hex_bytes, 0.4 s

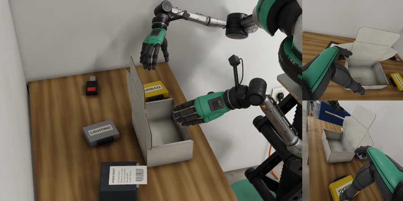R 22 985 1499, 7 92 -37, -41 -31 -86, 96, tips 15 -22 118, 21 116 119, 4 117 119, -13 117 116, -28 114 95. L 118 892 1129, -33 65 68, 89 -3 45, 96, tips 15 12 123, 21 -106 124, 4 -106 125, -13 -107 122, -28 -104 102. Base. Camera 1133, -1 61 79, 100 1 0

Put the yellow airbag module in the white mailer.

7807A087D8D96674E5000800800800800800800800800800800800800800800800800800800800800800000800800800800800800800800800800800800800800800800800800
